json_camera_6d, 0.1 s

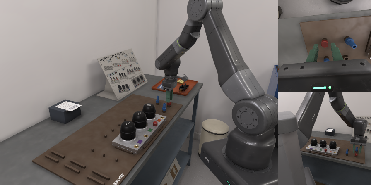R 179 39 1165, 0 93 38, -49 33 -81, 34. Base. Camera 543, 0 -92 -38
{"arm": {"position": [0.179, 0.039, 1.165], "rotation": [0.872, 0.184, -0.454, -0.490, 0.330, -0.807], "gripper": 0.034}, "base": [0.000, 0.000, 0.000]}

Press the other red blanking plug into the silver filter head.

{"arm": {"position": [0.179, 0.040, 1.165], "rotation": [0.872, 0.187, -0.453, -0.490, 0.334, -0.805], "gripper": 0.034}, "base": [0.000, 0.000, 0.000]}
